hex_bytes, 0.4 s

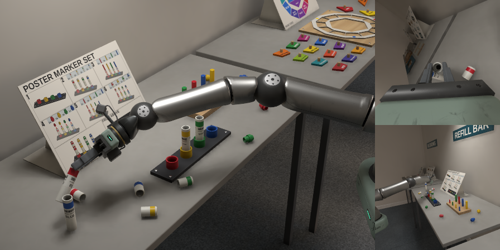R -301 802 1160, -77 37 -51, -16 66 73, 24. Base. Camera 1712, -1 51 86, 100 1 0

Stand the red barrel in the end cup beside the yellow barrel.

84A81A766800800800FFF800800800
